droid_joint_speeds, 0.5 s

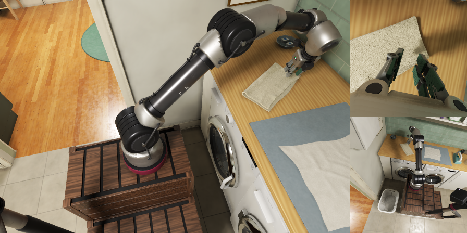R joints 76 48 59 22 61 -77, 461 -815 978, 38 -13 -92, -15 -99 8, 34. Camera -171 -160 1639, 61 -8 -79, -21 -98 -6

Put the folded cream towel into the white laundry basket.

[-0.07, -0.32, 0.62, -0.32, -0.08, -0.55, 0.67]
